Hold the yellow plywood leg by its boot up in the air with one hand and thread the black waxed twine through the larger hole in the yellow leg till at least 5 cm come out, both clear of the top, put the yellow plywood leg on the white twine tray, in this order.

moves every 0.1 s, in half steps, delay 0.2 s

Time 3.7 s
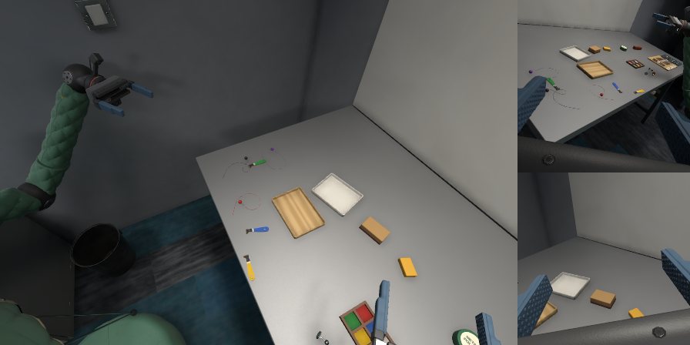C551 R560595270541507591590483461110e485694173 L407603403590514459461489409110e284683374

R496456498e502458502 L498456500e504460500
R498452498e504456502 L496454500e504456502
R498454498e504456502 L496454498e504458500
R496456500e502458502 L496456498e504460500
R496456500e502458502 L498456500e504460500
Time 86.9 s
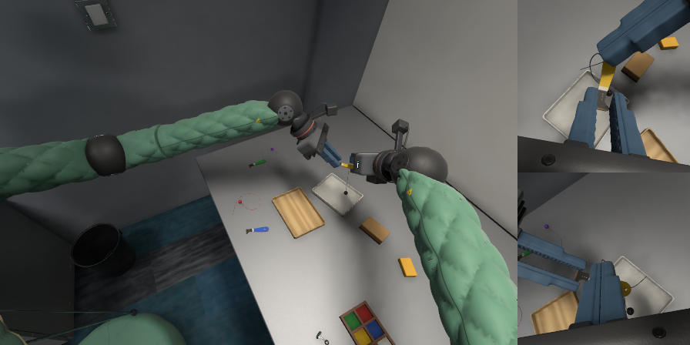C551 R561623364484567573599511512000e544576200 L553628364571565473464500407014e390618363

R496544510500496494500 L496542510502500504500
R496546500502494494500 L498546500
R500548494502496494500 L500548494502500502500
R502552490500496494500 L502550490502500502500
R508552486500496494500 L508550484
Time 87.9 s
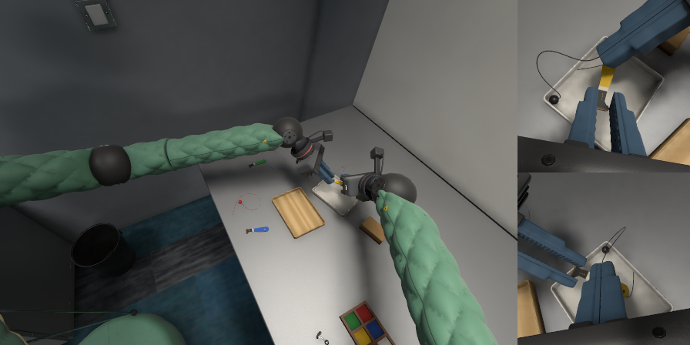C551 R564650364484568572598501520000e544584203 L556654364568569475465500406014e394623355

R502524492 L502526490500500500500
R500516496 L498516496e526498468
R496512498 L496510498e526498472
R496506500 L496506498e524492480
R496502500 L498502500500500500500
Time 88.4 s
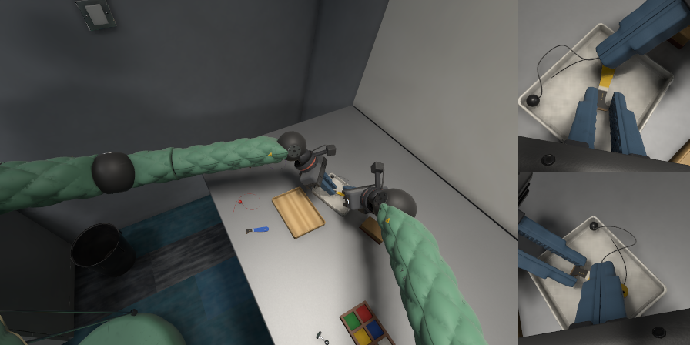C551 R566658361484568572598500521000e543585203 L558662362567569474464500407014e396625351

hold
hold
R498494500
hold
L496494498
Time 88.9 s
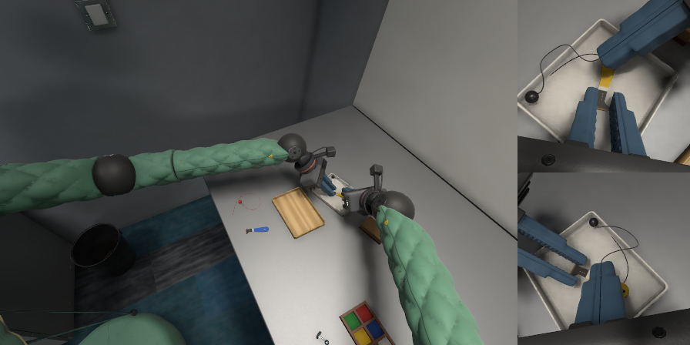C551 R566659361484568572598500521000e543585203 L558664362567569474464500407014e396625351

hold
R496494498
hold
hold
hold
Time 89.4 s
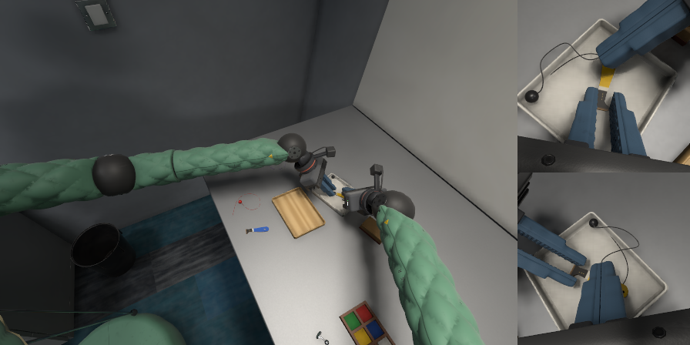C551 R566659361484568572598500521000e543585203 L558664362567569474464500407014e396625351

hold
hold
hold
hold
hold
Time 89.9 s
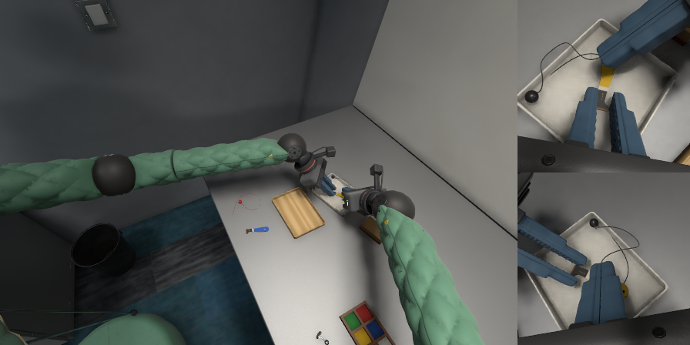C551 R566659361484568572598500521000e543585203 L558663362567569474464500407014e396625351

hold
hold
hold
hold
hold
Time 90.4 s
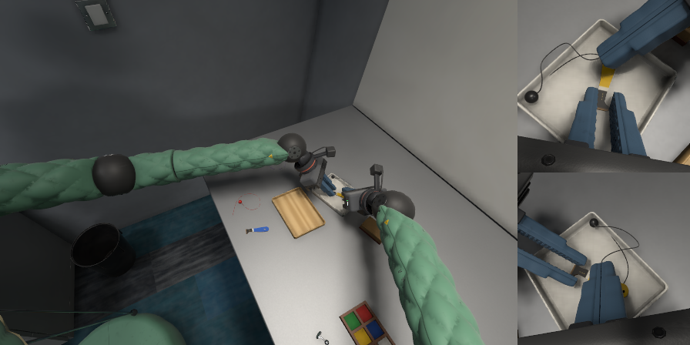C551 R566659361484568572598500521000e543585203 L558663362567569474464500407014e396625351

hold
hold
hold
hold
hold
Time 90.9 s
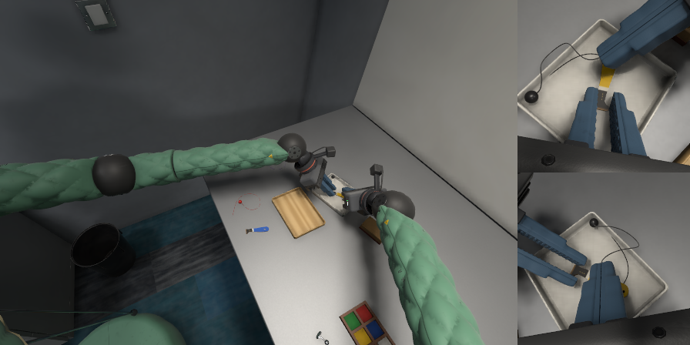C551 R566659361484568572598500521000e543585203 L558663362567569474464500407014e396625351

hold
hold
hold
hold
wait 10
R496496500500500498514 L496496500500500500512
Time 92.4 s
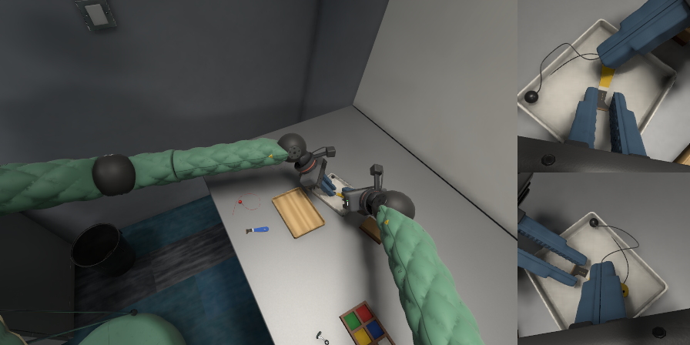C551 R566659361484568572598500521000e543585203 L558663362567569474464500407014e396625351

hold
hold
hold
R498492498 L496490498
R498482498 L496480498
R498466496500500500503 L492466500
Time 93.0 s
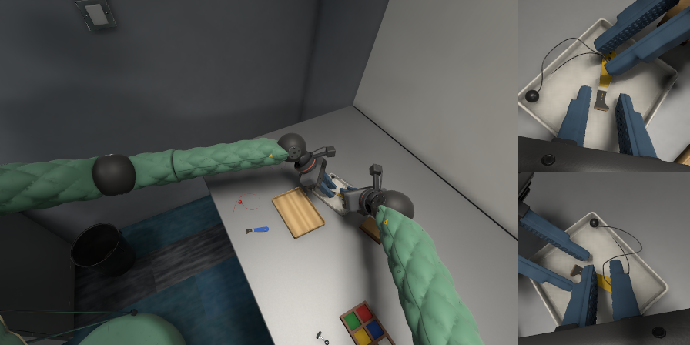C551 R566659361485568572598500521014e543585203 L558663362567569474464500407026e396625351

R500448488 L488450504500500500503
R502436478500500500514 L478438508500500500512
R504430460 L460430512
R507434446500500500514 L446432519500500498509
R509436440 L440436523
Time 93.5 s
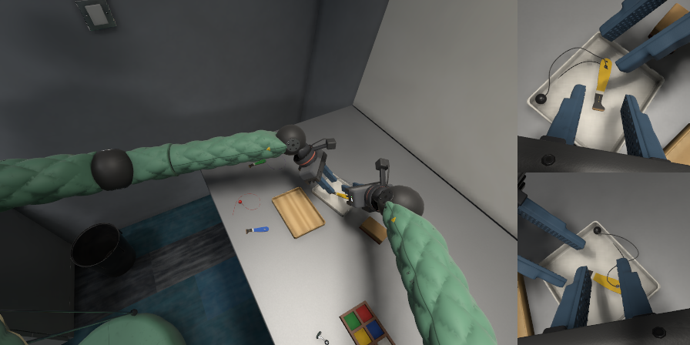C551 R567648358484568572598500521031e543580196 L555653363567570474464500407038e391624358

R509442446500500500505 L446442519500500500503e474500526
R506458460 L460458514
R504474474 L476474508
R500488490
L496494500
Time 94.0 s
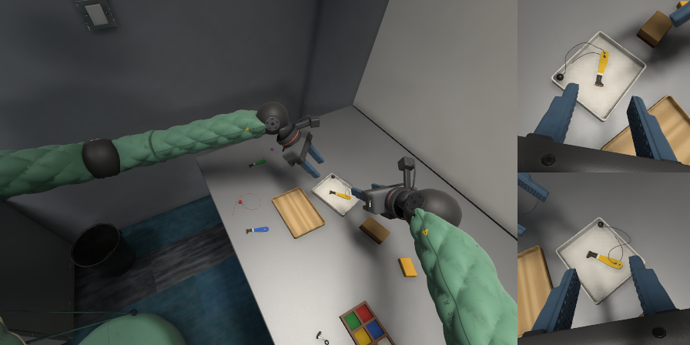C551 R569634344485568572598500521050e541573185 L542639368568569475465501406050e381625367

hold
R496494498
hold
hold
hold
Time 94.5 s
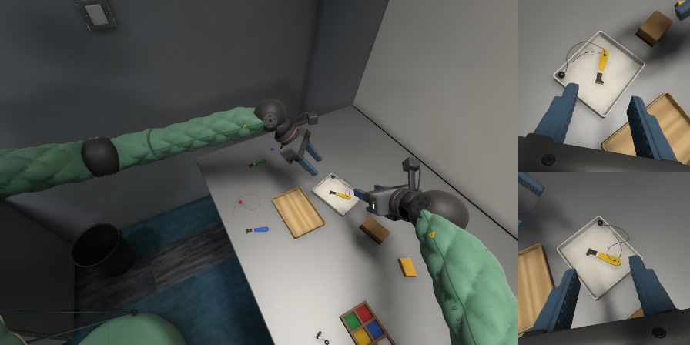C551 R570634344485568572598500521050e541572184 L542638368567569475465500406050e381625367

R498496498
hold
hold
hold
hold
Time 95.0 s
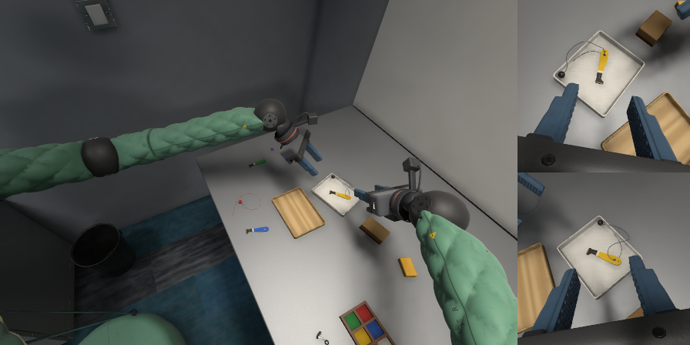C551 R570634344485568572598500521050e541572184 L542638368567569475465500406050e381625367

hold
hold
hold
hold
hold
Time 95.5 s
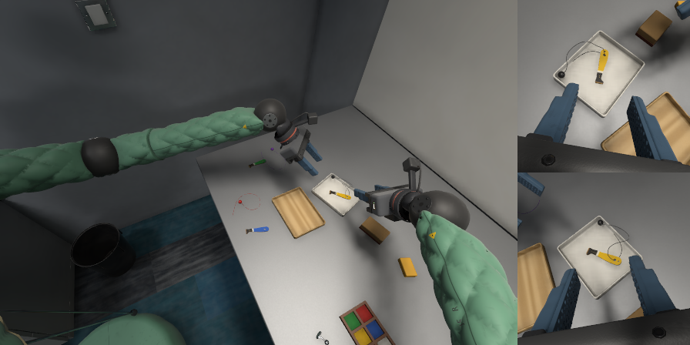C551 R570634343485568572598500521050e541572184 L542638368567569475465500406050e381625367

done
